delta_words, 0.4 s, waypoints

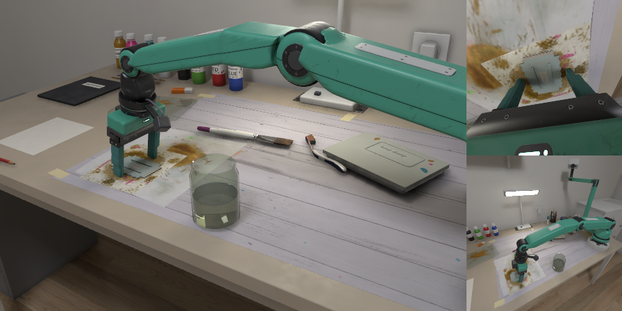R -212 432 841, -17 98 12, -59 0 -81, 83. Camera 448, -1 45 89, 100 3 0

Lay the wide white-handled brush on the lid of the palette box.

R right 5 up 23 away 3 ccw 1 tipright 1
